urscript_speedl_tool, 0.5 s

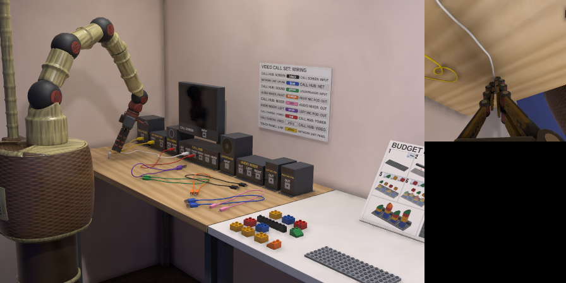R -470 591 2548, -42 91 -5, 13 1 -99, 2. Base. Camera 1451, 0 21 98, 100 0 0

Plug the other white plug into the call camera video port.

speedl(in_tool([0.066, 0.002, 0.007, -0.01, 0.31, 0.00]), a=5)
rq_move(254)
set_base([0.000, 0.000, 0.000])
